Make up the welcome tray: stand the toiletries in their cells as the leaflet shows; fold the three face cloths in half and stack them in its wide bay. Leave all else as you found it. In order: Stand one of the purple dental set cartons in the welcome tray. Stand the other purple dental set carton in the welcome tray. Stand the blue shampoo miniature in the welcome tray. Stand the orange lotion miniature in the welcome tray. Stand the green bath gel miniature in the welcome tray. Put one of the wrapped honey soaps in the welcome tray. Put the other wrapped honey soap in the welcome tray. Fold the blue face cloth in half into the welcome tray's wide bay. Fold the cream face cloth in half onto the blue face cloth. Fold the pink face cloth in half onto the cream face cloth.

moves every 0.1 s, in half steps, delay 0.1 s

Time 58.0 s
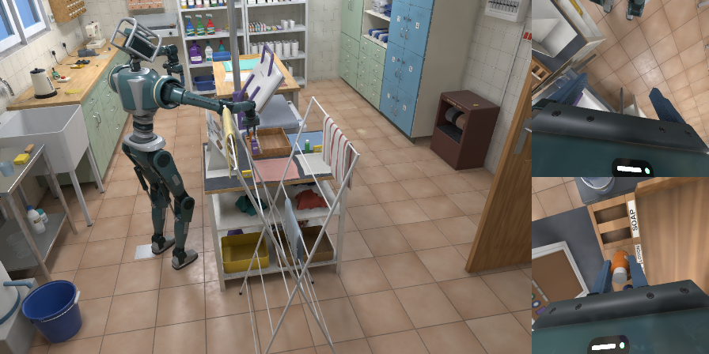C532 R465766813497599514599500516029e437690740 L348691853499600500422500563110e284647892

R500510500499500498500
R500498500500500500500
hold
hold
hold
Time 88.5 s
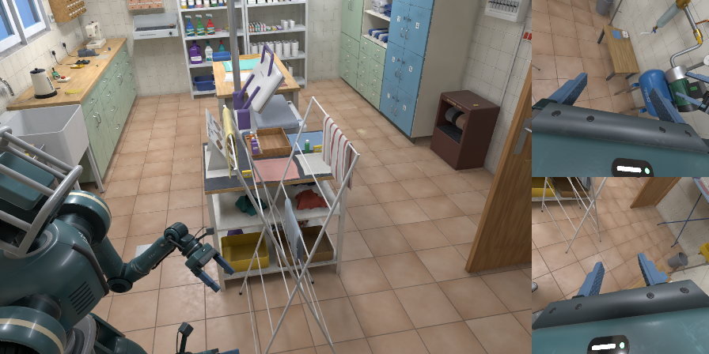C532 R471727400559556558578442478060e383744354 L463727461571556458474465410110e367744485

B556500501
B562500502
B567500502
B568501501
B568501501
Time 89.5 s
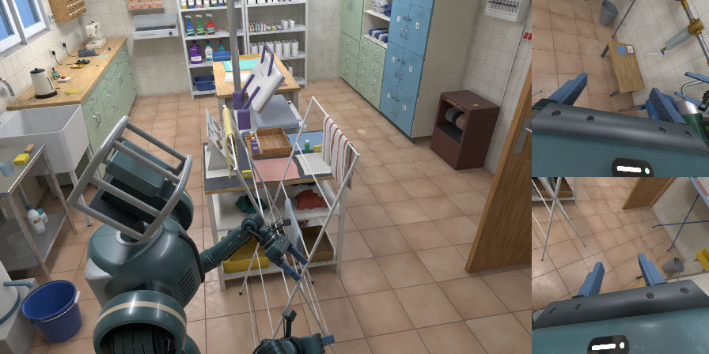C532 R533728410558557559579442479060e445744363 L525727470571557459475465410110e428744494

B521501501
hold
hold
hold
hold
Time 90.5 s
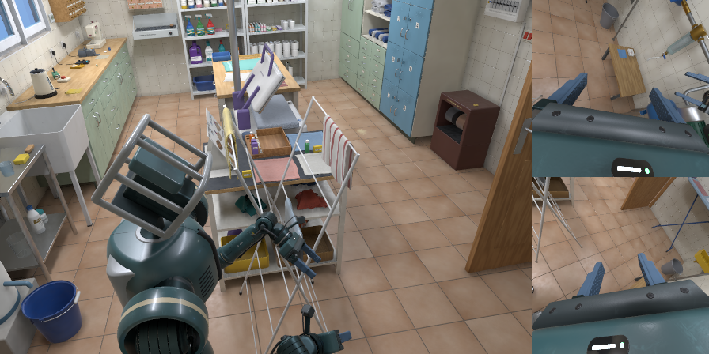C532 R542727411558556559578442479060e454744364 L534727472571557459475465410110e438744495

B507500500
B513500500
B519500500
B524500501
B529500501
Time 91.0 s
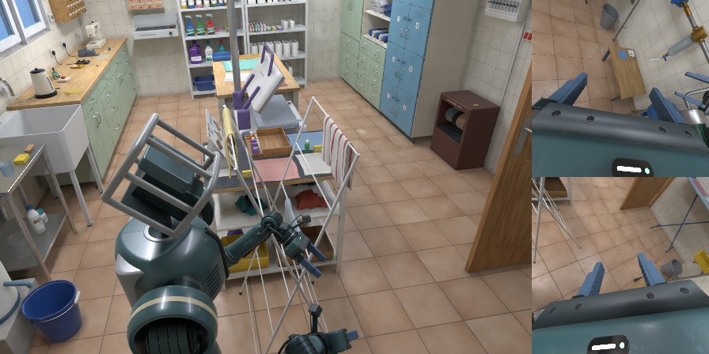C532 R548727412558556559578442479060e459744365 L540727473571557459475465410110e442744496

B535500501
B539500500
B544500500
B548499501
B552499501
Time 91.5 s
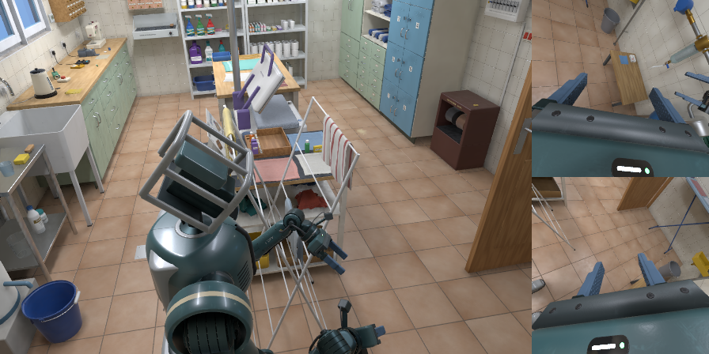C532 R568727415558556559578442479060e477744368 L559727476572557459476465410110e460744499

B556500501
B561500501
B564500501
B567500501
B569500501
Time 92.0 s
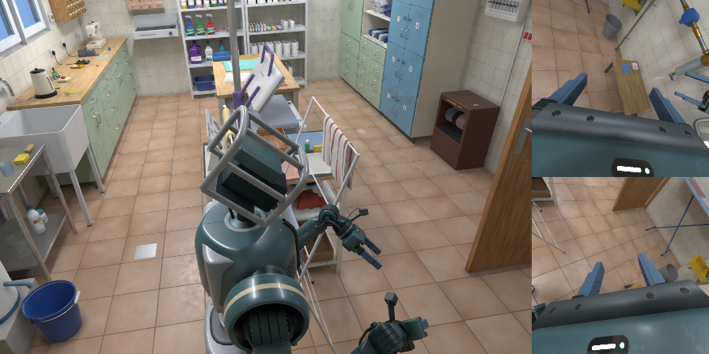C532 R598727420557556559579442480060e507744372 L590727480572557459476465409110e490744503

B572500502
B574500502
B575499501
B577499501
B576500501
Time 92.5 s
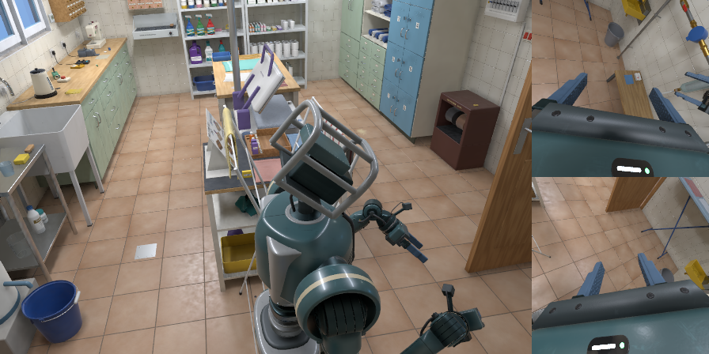C532 R636727426557557560579442480060e545744377 L628727486572557460476465409110e527744508

B578500501
B578500501
B578500502
B577500502
B575499501
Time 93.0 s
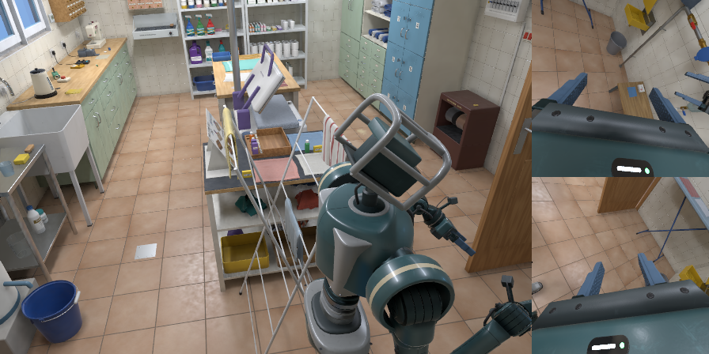C532 R677727432557557560579442480060e585744383 L668727493572557460477465409110e567744514

B574499501
B573500501
B569500501
B567500501
B564500501
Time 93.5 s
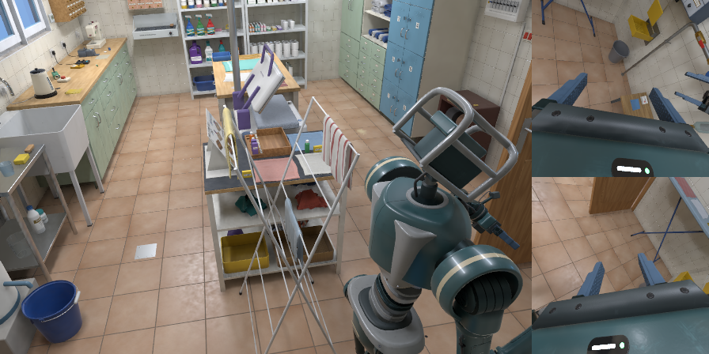C532 R714727438556557560579442481060e624744389 L705727499572557460477465409110e605744520

B562500501
B558500501
B553500501
B549500501
B545499501
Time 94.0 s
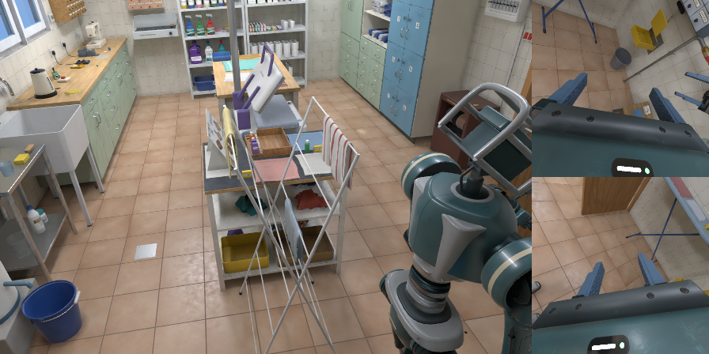C532 R744727443556556560579442481060e655744394 L735727504572557460478465409110e635744525

B540499501
B536500501
B531500500
B525500500
B519500500
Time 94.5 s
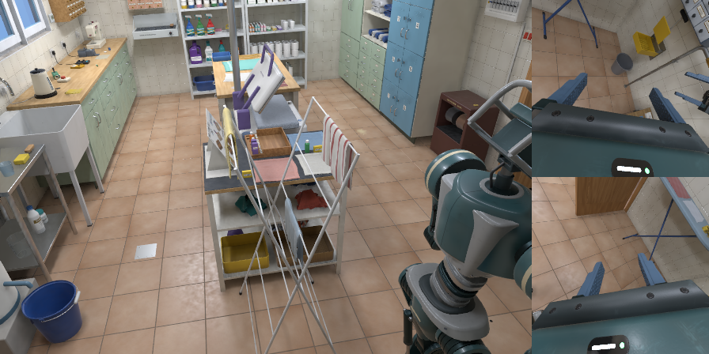C532 R764727447556557560579442481060e675744397 L754727507572557461478465409110e655744528

B515500501
B509500500
B504500501
B503500504
B507500510
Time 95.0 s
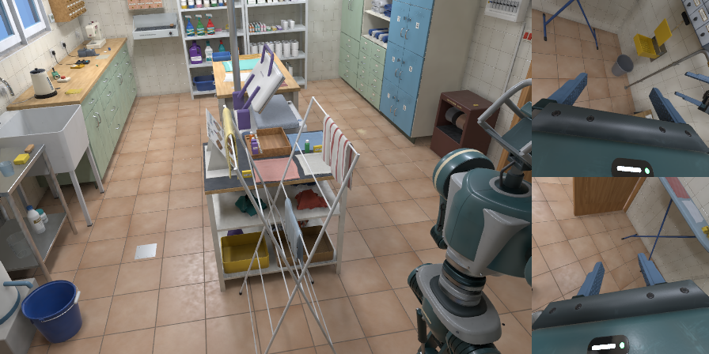C532 R769727448556557561579442481060e682744398 L759727508573557461478465409110e662744529

B513500518
B519501526
B525501534
B530502541
B534502548
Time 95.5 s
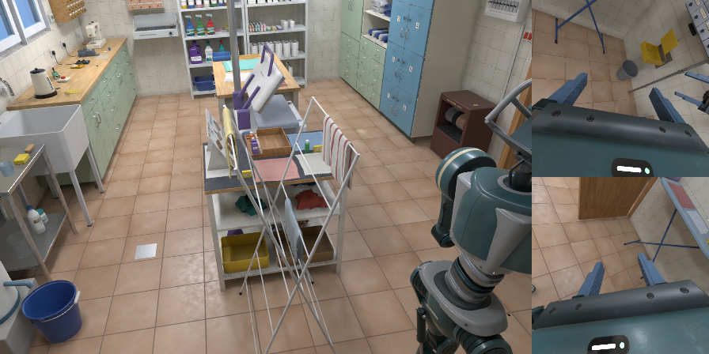C532 R778727460551556565580442488060e694744402 L763727519576556467486465407110e664744531

B538502554
B542503560
B546504566
B550504571
B554504575
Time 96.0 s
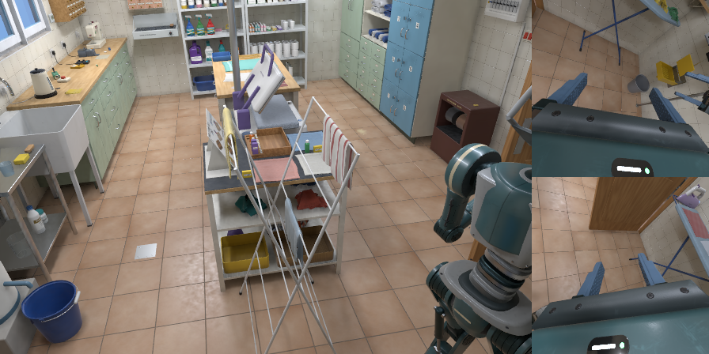C532 R796727493535556575581442506060e724744418 L768727548581557484506465406110e669744538

B556505579
B557505582
B559505584
B561506586
B561506586
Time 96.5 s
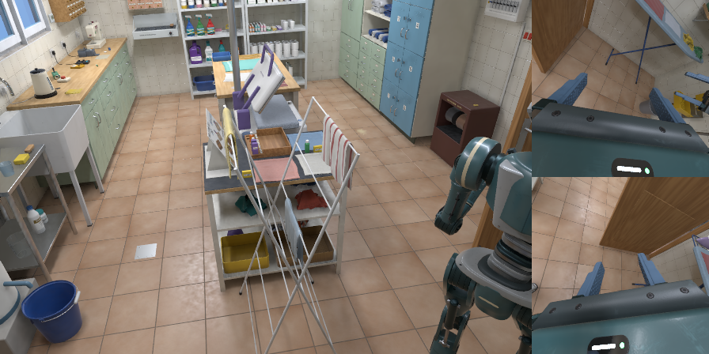C532 R808727544512556582576442529060e761744450 L766727588582556509533465412110e673744549

B561506587
B560506586
B560506586
B559505584
B558505582
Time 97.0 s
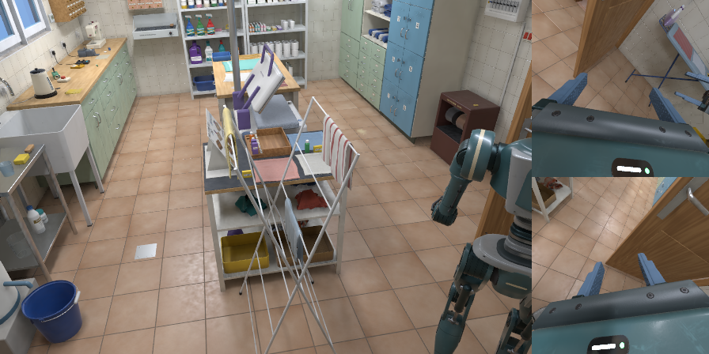C532 R804727599486557581563442551060e788744495 L750727628575557533559465427110e674744562

B555505578
B553504575
B549504569
B545503564
B541503559
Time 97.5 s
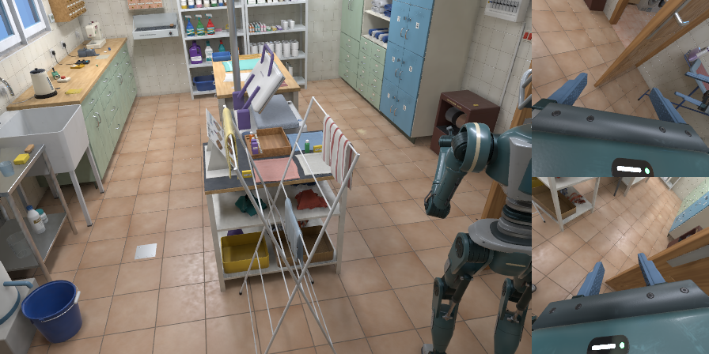C532 R787727644465557575547442566060e800744541 L727727657564557552576465445110e672744574

B537502552
B533502546
B527501539
B522501532
B517501524
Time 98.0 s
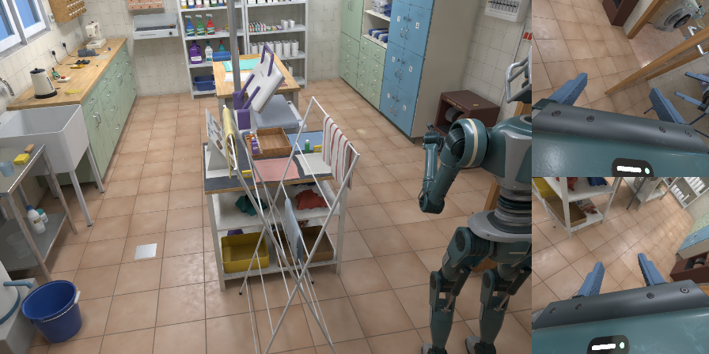C532 R770728669453557567535442573060e800744572 L709727672554557563584465459110e668744581

B512501516
B506500508
B503500503
B506500501
B513500502
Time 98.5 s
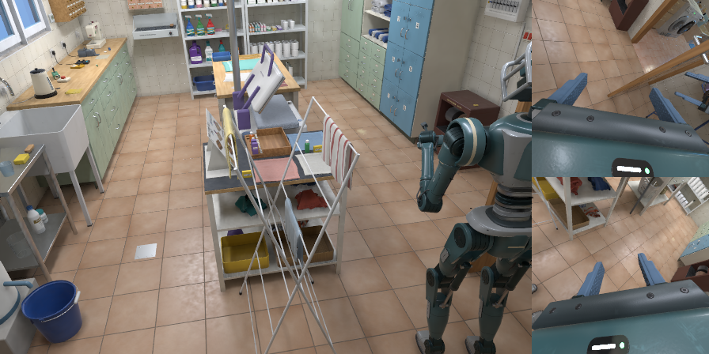C532 R765727675450556565532442575060e799744581 L704727675551557565586465463110e667744583

B522500504
B529500506
B537500507
B542500508
B548501509
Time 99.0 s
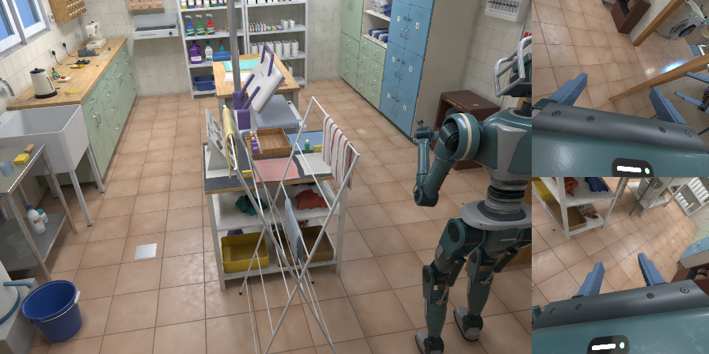C532 R763727689449556565530442575060e799744594 L702727688550556566587465464110e667744594

B553501510
B559501510
B563501511
B566501512
B570501513
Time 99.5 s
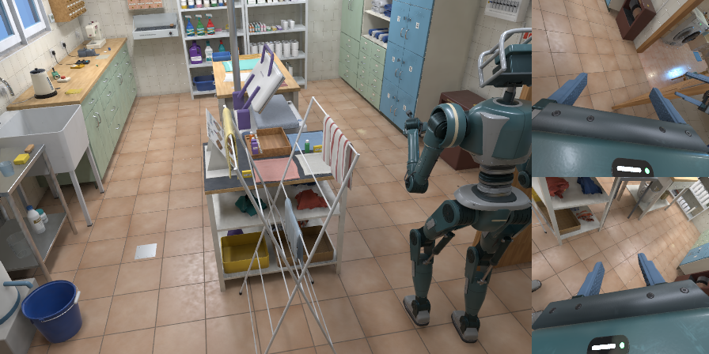C532 R758727720446556563528442576060e797744624 L697727717547557568588465468110e665744620

B573501514
B573501514
B575501514
B576502514
B576502514
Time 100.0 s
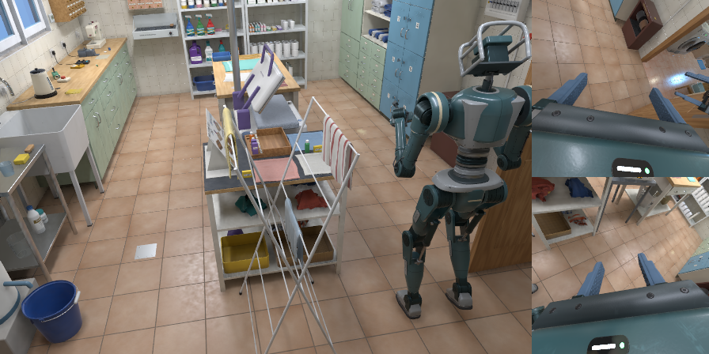C532 R749727759443556560524442578060e793744665 L688727753544556570589465472110e661744654

B574501514
B572501514
B570501513
B568501512
B564501512
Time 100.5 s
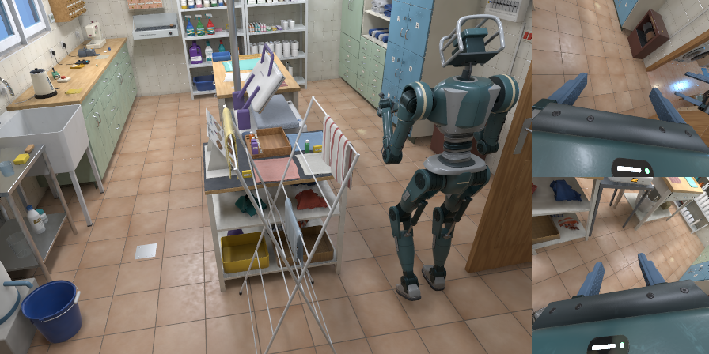C532 R738727798440557557520442579060e787744706 L678727788540557572591465477110e656744689

B560501511
B554501510
B549501509
B543501508
B537500507
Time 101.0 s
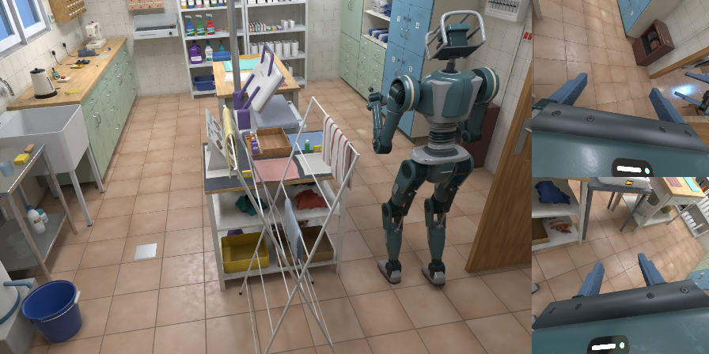C532 R728727827438557555517442580060e780744739 L668727815538557573592465480110e650744716

B530500506
B524500505
B516500503
B509500501
B505500502
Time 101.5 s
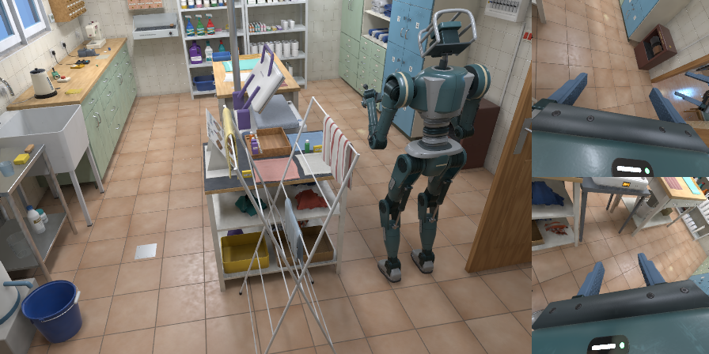C532 R724728840437557553515442580060e777744754 L664727827536557574592465482110e647744729

B509498506
B519496513
B531493521
B542491528
B551489534
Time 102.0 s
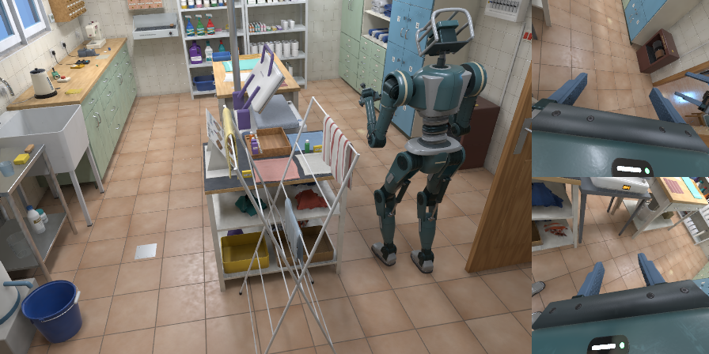C532 R719727849435556551512442580060e775744764 L659727834533556576593465486110e647744734

B558489538
B564488543
B566487545
B568487546
B567487545
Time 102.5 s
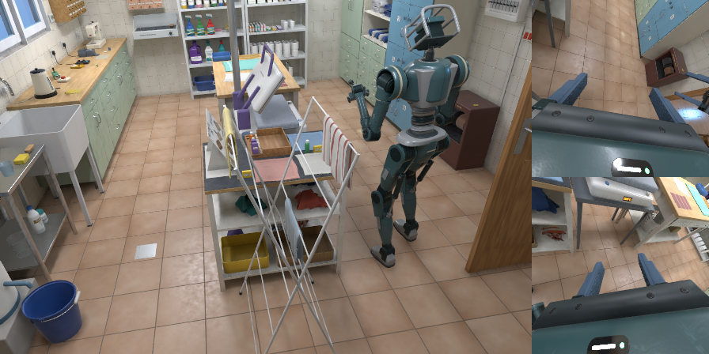C532 R698727881428557540500442581060e767744803 L642727857521557580594465500110e644744755

B565488544
B561488541
B554489536
B546491532
B537493526
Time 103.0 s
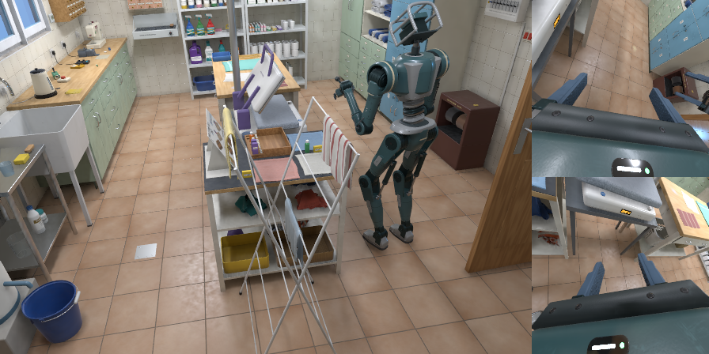C532 R673728909423557529488442580060e752744844 L621727877509557582593465514110e638744777

B527494519
B517496511
hold
hold
hold
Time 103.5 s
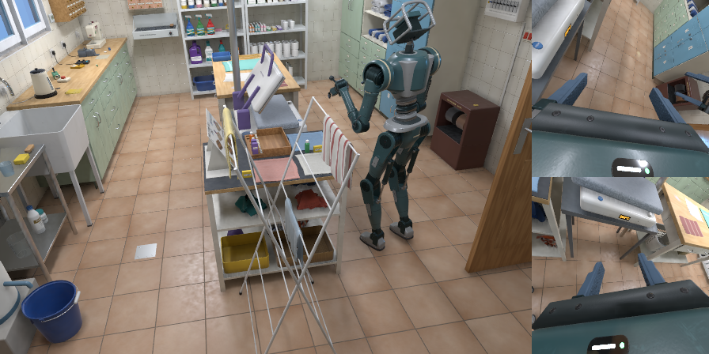C532 R664728917422557525484442580060e745744859 L613727883505557582592465518110e635744785

hold
hold
hold
hold
B502501502
B510507513
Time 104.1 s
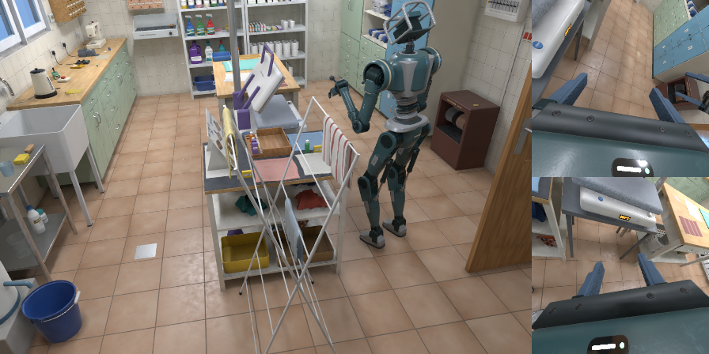C532 R664727916422556526484442580060e745744858 L613727882505557582592465518110e635744785

B523515530
B535524546
B543530555
B542530554
B536525547
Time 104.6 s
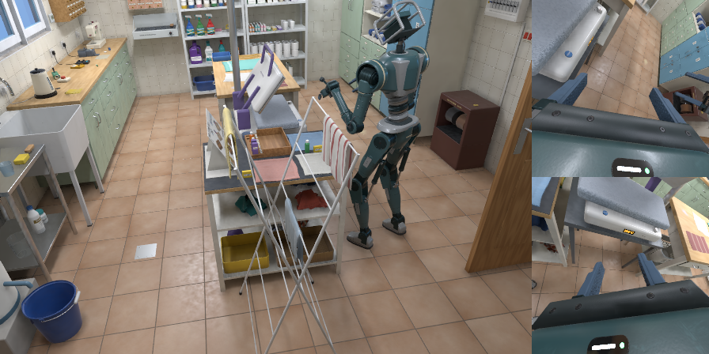C532 R636727917419556516475442577060e724744868 L590727877496557582589465529110e623744783

B524517532
B510507513
hold
hold
hold
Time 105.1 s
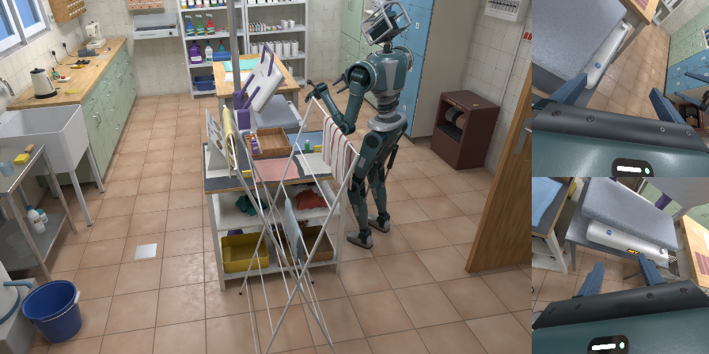C532 R613727914418557508467442574060e705744874 L571727870488557582586465537110e613744780

hold
hold
hold
hold
L500498500
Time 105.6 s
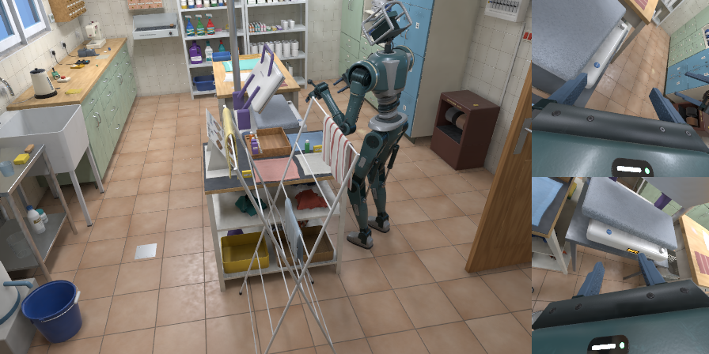C532 R614727914418556508468442574060e705744874 L572727870488557582586465537110e613744780

L501496502504502502500
L505490504510506503500
L508486504514508505500e500500480
L509480506519510506500e498498474
L512474506522512506500e500498470
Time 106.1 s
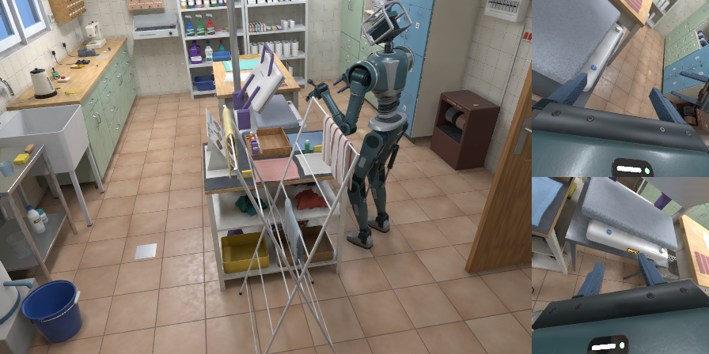C532 R614727914418556508468442574060e705744874 L572725871490552585588465532110e613744778

L512468503528512507500e504498468
L513460501533512508500e505498462
L509454496538510507500e504496458
L506444491539506506500e503492453
L503438483542502507500e502490449
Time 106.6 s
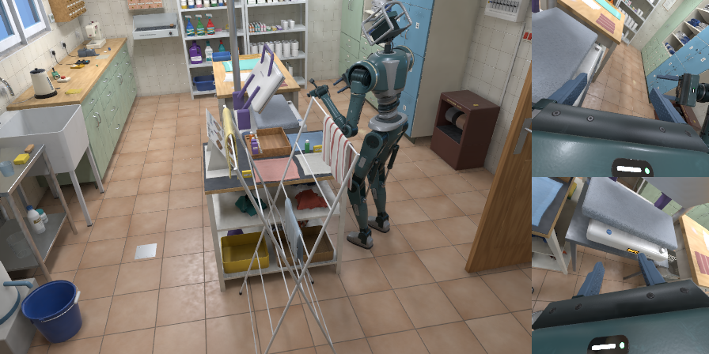C532 R614727914418556508468442574060e705745874 L575716871496527596593465514110e614744769

L497434475545498504500e504488445
L485434466546494501500e505486442
L473432456546486499500e505482442
L458436446544478495500e504480440
L445444438540472491500e504476440
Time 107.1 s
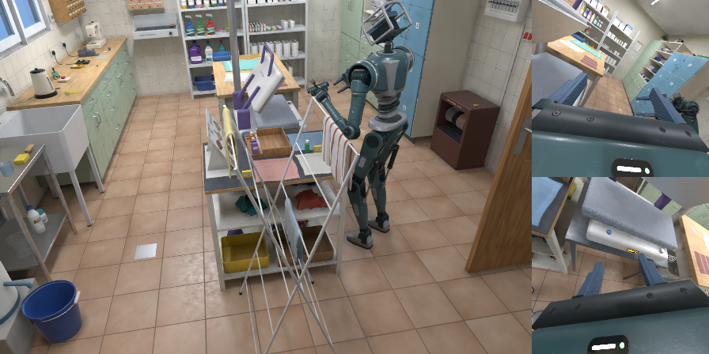C532 R614727914418556508468442574060e705744874 L573699864492488599593464504110e615740754

L431456432537466486500e502472442
L420472424530458483500e502470442
L411492419521452477500e500468443
L406512415512450472500e498466447
L408534414504448468500
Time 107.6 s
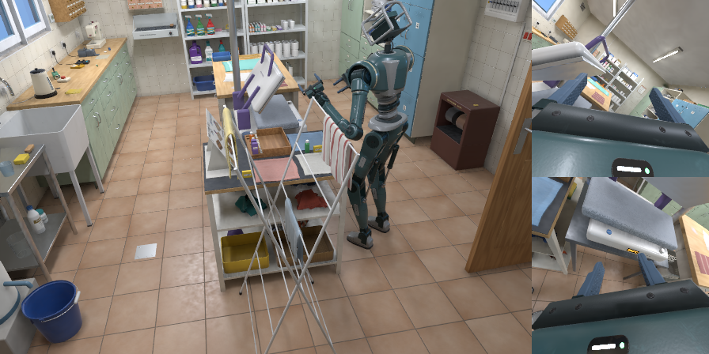C532 R614727914418556508468442574060e705744874 L554690845457465584584450522110e615732739

L412560413494446465500e496462454
L422576411485448462500e495462456
L437592410477452458500e495462459
L453606408467456455500e491458460
L471612410461460454500e488458464
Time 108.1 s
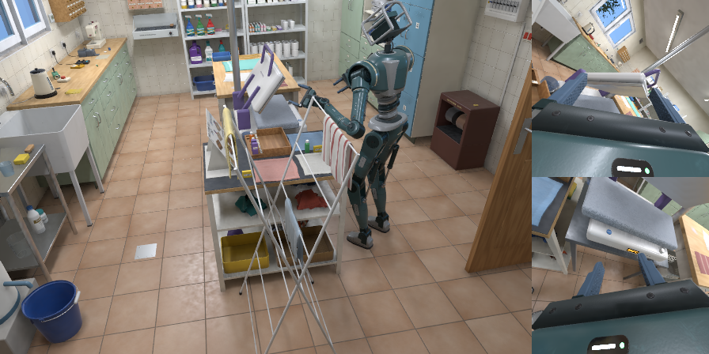C532 R614727914418556508468442574060e705745874 L533706822418491556547433558110e613722726

L489610414459466453500e488462469
L507606418457472455500e487464475
L521598420455478456500e486464478
L532590422455482456500e486466481
L538576430458486459500e485472483
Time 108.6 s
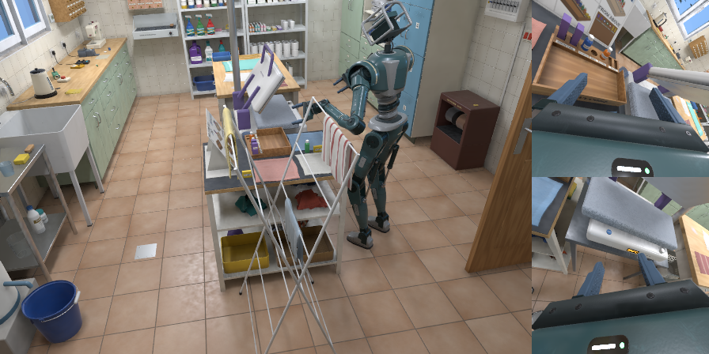C532 R614727914418556508468442574060e705745874 L532734799413542524502453588110e611712718

L543566434460490462500e486474488
L543552444465494466500e487476489
L541542451469496468500e489480491
L537532459474498474500
L528522467481498481500
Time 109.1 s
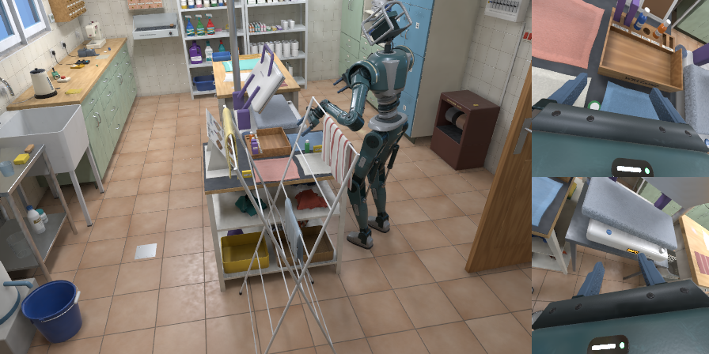C532 R614727914418556508468442574060e705744874 L543750783431572498484487598110e608705715

L521514477487500485500
L512508489491500491500
hold
L502500499
hold
